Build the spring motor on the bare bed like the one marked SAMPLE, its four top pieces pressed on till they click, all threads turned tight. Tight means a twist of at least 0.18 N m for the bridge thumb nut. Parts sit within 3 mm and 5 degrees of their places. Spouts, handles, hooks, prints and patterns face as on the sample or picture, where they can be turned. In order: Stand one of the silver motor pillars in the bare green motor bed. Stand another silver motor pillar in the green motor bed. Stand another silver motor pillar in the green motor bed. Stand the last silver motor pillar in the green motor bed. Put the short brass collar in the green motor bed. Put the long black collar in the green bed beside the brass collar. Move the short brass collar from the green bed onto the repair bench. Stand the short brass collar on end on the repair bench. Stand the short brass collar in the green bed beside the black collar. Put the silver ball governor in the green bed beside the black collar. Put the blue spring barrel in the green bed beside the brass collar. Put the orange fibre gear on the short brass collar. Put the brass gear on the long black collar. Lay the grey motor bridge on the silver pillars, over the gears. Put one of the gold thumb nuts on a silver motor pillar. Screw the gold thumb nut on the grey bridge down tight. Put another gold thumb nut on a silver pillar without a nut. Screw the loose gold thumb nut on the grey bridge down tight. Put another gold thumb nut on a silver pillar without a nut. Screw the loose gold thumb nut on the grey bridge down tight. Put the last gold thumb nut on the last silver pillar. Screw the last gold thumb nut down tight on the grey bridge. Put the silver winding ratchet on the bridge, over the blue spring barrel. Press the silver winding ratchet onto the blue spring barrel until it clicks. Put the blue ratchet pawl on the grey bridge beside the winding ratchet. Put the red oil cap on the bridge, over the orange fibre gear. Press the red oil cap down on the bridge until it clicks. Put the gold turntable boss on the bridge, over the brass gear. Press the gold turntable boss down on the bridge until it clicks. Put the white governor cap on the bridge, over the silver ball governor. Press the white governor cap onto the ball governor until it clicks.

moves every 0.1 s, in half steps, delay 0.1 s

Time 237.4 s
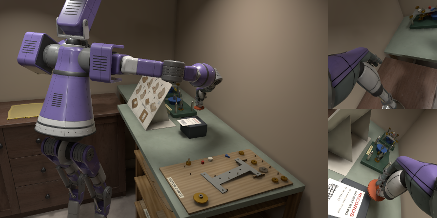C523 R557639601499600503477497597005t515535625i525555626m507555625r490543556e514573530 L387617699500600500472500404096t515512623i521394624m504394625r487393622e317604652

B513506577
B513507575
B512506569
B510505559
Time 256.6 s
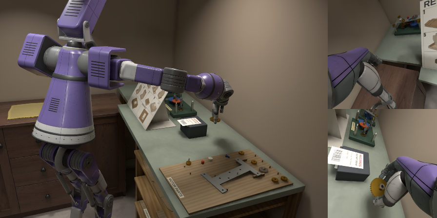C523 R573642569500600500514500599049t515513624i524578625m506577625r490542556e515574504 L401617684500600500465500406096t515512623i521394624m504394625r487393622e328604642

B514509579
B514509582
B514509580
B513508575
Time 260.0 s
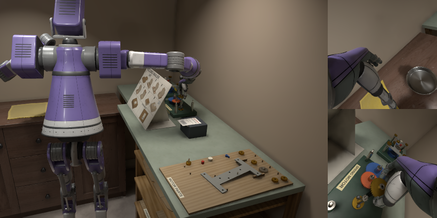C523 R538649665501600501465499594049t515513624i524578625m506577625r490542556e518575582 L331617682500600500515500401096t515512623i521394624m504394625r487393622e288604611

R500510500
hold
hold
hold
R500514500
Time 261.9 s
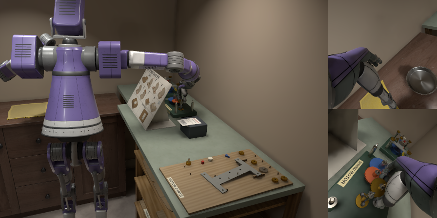C523 R538658665501600501465499594053t515511624i524579625m506579625r490542556e517576586 L331617682500600500515500401096t515512623i521394624m504394625r487393622e288604611

Ri500504500
R500498500t500499500i500503500
R501478497i500502500
R502458487500498500500t500501500m500502500r500500502
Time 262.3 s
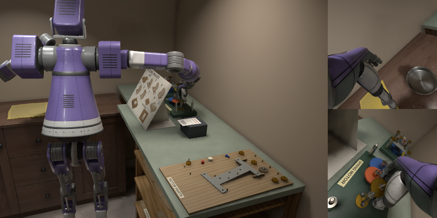C523 R538658665501600501465499594058t515508624i524583625m506582625r490542556e517576586 L331617682500600500515500401096t515512623i521394624m504394625r487393622e288604611

R506446456500494500500r500499505
R513450422500490500500t500501500i500499500m500501500r500498506
R521466389500488500500t500501500r500498506
R522486372500486500500r500499505
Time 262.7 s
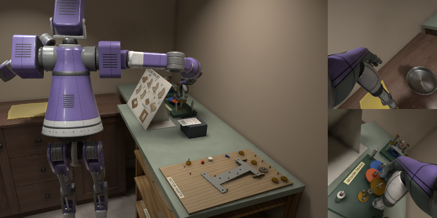C523 R539648657501600501461499592059t515509624i524584625m506583625r490541560e518574576 L331617682500600500515500401096t515512623i521394624m504394625r487393622e288604611

R522498367500484500500t500501500r500500504
R521502370498484501500
R521502374498486501500
R518504388498486501500
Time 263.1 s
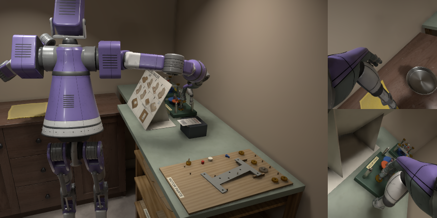C523 R544647630501600502452499588058t515510624i524583625m506583625r490540565e515573557 L331617682500600500515500401096t515512623i521394624m504394625r487393622e288604611

R513514422
R507526458498494501500
R503522486
R501510497
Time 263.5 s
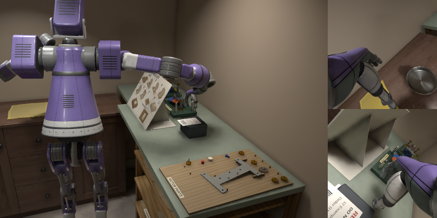C523 R547649613501600502446499584058t515510624i524583625m506583625r490540566e512575549 L331617682500600500515500401096t515512623i521394624m504394625r487393622e288604611

hold
hold
B497499499
B490497497
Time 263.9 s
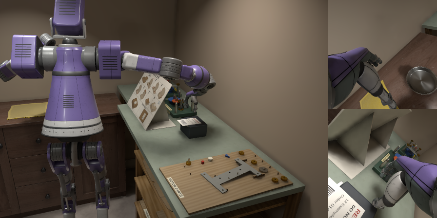C523 R547650613500600501445499584058t515510624i524583625m506583625r490540566e512575550 L331617682500600500515500401096t515512623i521394624m504394625r487393622e288604611

B479494495
B467491492
B456488489
B448486486
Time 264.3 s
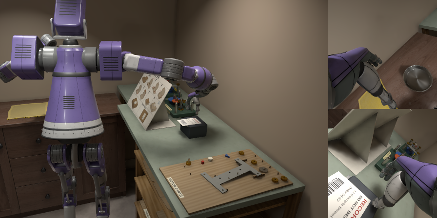C523 R550650605501600501446500584058t515510624i524583625m506583625r490540566e515575541 L336618677500600499513499401096t515512623i521394624m504394625r487393622e291604605

B442484485
B437483484
B433482483
B431482482
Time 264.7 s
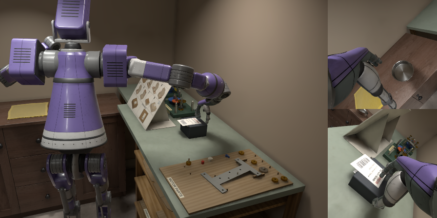C523 R561650576501600501450500587058t515510624i524583625m506583625r490540566e523575514 L350617657500600500509500400096t515512623i521394624m504394625r487393622e303604587

B433483482
B436483483
B442484485
R499500506500500500500 B448486487
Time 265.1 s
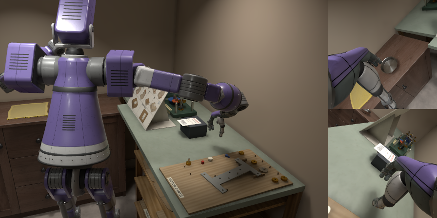C523 R573650540501600501455499589058t515510624i524583625m506583625r490540566e531575481 L366617632500600500504500400096t515512623i521394624m504394625r487393622e315604566

B458489489
B468491492
B479494495
B489497497
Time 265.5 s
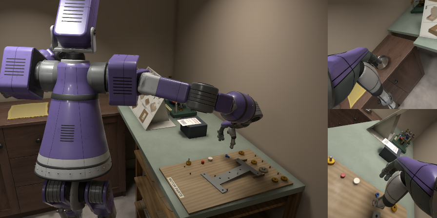C523 R579650516500600502458499591058t515510624i524583625m506583625r490540566e536576459 L376617614500600500501500400096t515512623i521394624m504394625r487393622e322604551

hold
hold
hold
hold
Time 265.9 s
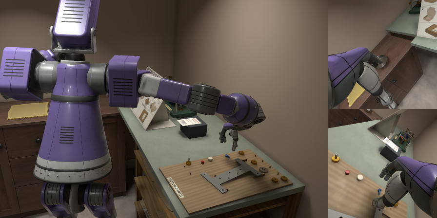C523 R580650514501600501458499591058t515510624i524583625m506583625r490540566e537576456 L377617613500600500500500400096t515512623i521394624m504394625r487393622e323604548

hold
hold
hold
hold
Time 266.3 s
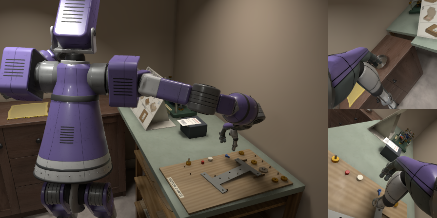C523 R580650514501600501458499591058t515510624i524583625m506583625r490540566e537576456 L377617613500600500500500400096t515512623i521394624m504394625r487393622e323604548

R500506484500498500500
R501514464501496497500
R502522435502494496500
R502528419502490496500
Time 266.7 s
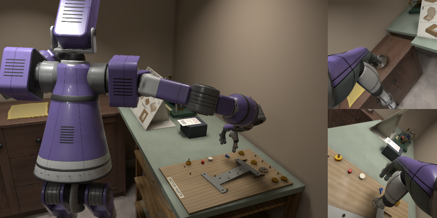C523 R580652510501600501457499590058t515510624i524583625m506583625r490540566e536576455 L377617613500600500500500400096t515512623i521394624m504394625r487393622e323604548

R502532412500490496500
R501530417500490496500
R501522436501492497500
R500516458501496497500
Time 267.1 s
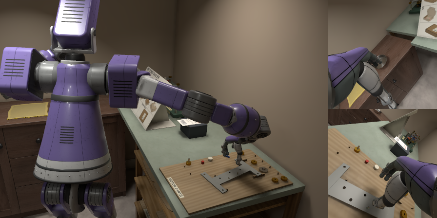C523 R581657496504600502452500588058t515510624i524583625m506583625r490540566e532580450 L377617613500600500500500400096t515512623i521394624m504394625r487393622e323604548

R500508481499498498500
hold
hold
R501516502
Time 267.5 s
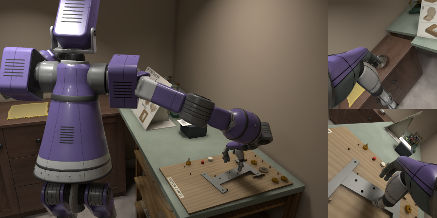C523 R581660488505600503449500586058t515510624i524583625m506583625r490540566e531582448 L377617613500600500500500400096t515512623i521394624m504394625r487393622e323604548

R501532502
R501544502
R503546501e508524516
R503542501
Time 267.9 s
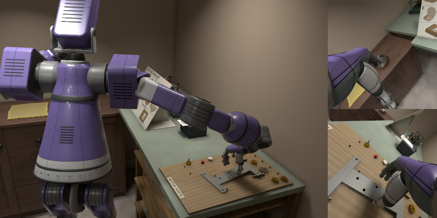C523 R581665488505600503449500586058t515510624i524583625m506583625r490540566e532586450 L377617613500600500500500400096t515512623i521394624m504394625r487393622e323604548

R500532500
R499520498
R500506500
hold
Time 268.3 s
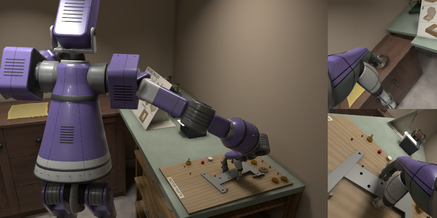C523 R581672488505600503449500586058t515510624i524583625m506583625r490540566e532590453 L377617613500600500500500400096t515512623i521394624m504394625r487393622e323604548

Rt500503500i499497500m500497500
Rt500505500i499495500m500495500
Rt500505500i500495500m500495500
Rt500504500i500495500m500495500
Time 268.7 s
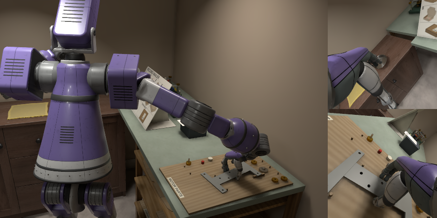C523 R581672488505600503449500586051t515513624i523580625m506580625r490540566e533590453 L377617613500600500500500400096t515512623i521394624m504394625r487393622e323604548

Rt500504500i500495500m500495500
Rt500504500i500495500m500495500
Rt500504500i501500500m500498500
Rt500509499i500496500m500496499
Rt501521496i499491498m500491497r500500497
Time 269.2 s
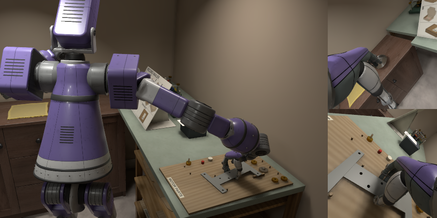C523 R581672488505600503449500586044t515516625i524576625m506575626r490540566e533590453 L377617613500600500500500400096t515512623i521394624m504394625r487393622e323604548

Rt502529492i498486497m500486495
Rt502528493i498486497r500500497
Rt502529493i498484497m499485496r500500497
hold
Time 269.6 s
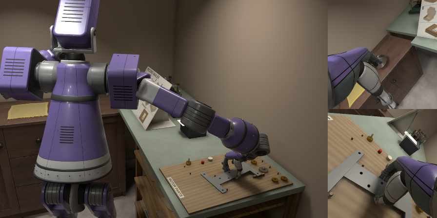C523 R581672488505600503449500586041t515518624i524575625m507575625r490540563e533590453 L377617613500600500500500400096t515512623i521394624m504394625r487393622e323604548

R500500500t503529492r500500497
hold
R500496500i499485497r500501497
R500476500
R499454506500496500500
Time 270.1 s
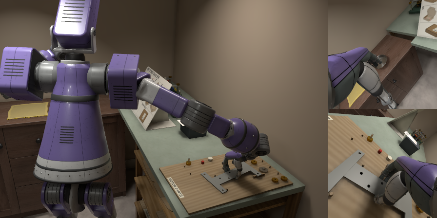C523 R581672488505600503449500586041t515518624i523574626m506574625r490540559e533589452 L377617613500600500500500400096t515512623i521394624m504394625r487393622e323604548

R494442532500482500500t502529492r500501498
R489440563498464501500
R485448591498448501500
R486458603497440502500
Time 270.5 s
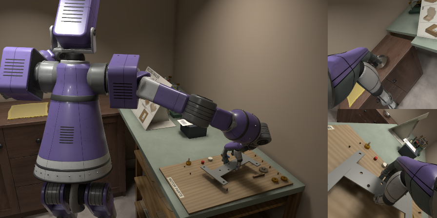C523 R580662494505600503439501579041t516518624i524574626m506574625r490542556e534583453 L377617613500600500500500400096t515512623i521394624m504394625r487393622e323604548

R485464605497436502500
R482464605497436502500
R482464605498438501500
R483464606498436501500
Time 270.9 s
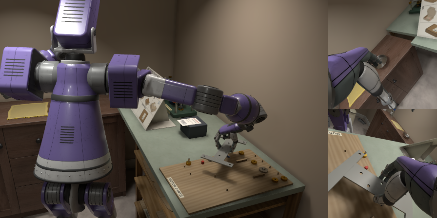C523 R577654515503600502411501545041t516518624i524574626m506574625r490542556e543580470 L377617613500600500500500400096t515512623i521394624m504394625r487393622e323604548

R484464608496436500500t500529492r500501500
R484466604496438500500
R484468597498444501500
R487472578498454501500
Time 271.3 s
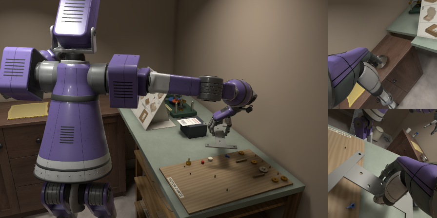C523 R574648534501600501400501507041t516518624i524574626m506574626r490543556e547577493 L377617613500600500500500400096t515512623i521394624m504394625r487393622e323604548

R490480553498468501500
R494486532498480501500
R497494511499492498500
hold
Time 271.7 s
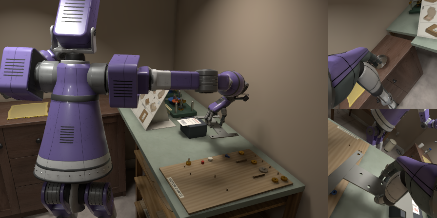C523 R571643549500600500403500476041t514518624i524574626m506575626r490543556e546576509 L377617613500600500500500400096t515512623i521394624m504394625r487393622e323604548

R500498500t504529492m500485495
hold
hold
B501500500
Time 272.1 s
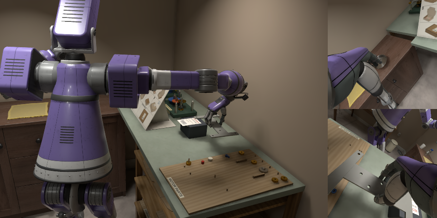C523 R571643550501600500403501475041t515518624i524574626m506574626r490543556e546576509 L377617613500600500500500400096t515512623i521394624m504394625r487393622e323604548

B506502501
B516505503
B528509505
B539513507
